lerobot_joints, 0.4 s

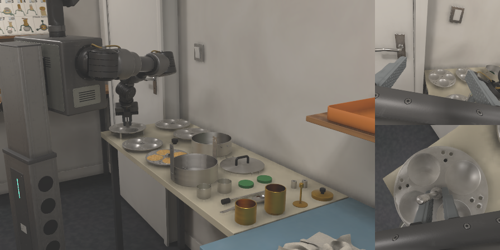R joints 84 -8 -108 89 -52 -24 -50, 480 147 860, 28 36 -89, 79 -61 0, 18. L joints -5 41 26 137 -49 -10 -117, 480 316 1093, 84 -55 -7, -55 -83 -10, 110. Torso joints 752. Base. Camera -838 -1536 1455, 69 66 -28, 69 -72 -1
{"right_j1.pos": 84.1, "right_j2.pos": -8.3, "right_j3.pos": -108.1, "right_j4.pos": 89.1, "right_j5.pos": -52.1, "right_j6.pos": -24.0, "right_j7.pos": -50.3, "right_grip.pos": 16, "left_j1.pos": -5.1, "left_j2.pos": 40.9, "left_j3.pos": 26.3, "left_j4.pos": 137.1, "left_j5.pos": -48.6, "left_j6.pos": -9.9, "left_j7.pos": -116.8, "left_grip.pos": 100, "t1.pos": 752.1, "forward.pos": 0.0, "left.pos": 0.0, "turn_left.pos": 0.0}

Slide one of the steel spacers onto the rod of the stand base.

{"right_j1.pos": 83.8, "right_j2.pos": -8.2, "right_j3.pos": -108.4, "right_j4.pos": 89.0, "right_j5.pos": -51.8, "right_j6.pos": -24.2, "right_j7.pos": -50.6, "right_grip.pos": 38, "left_j1.pos": -5.1, "left_j2.pos": 40.9, "left_j3.pos": 26.3, "left_j4.pos": 137.0, "left_j5.pos": -48.5, "left_j6.pos": -9.8, "left_j7.pos": -116.8, "left_grip.pos": 100, "t1.pos": 752.1, "forward.pos": 0.1, "left.pos": 0.0, "turn_left.pos": 0.0}
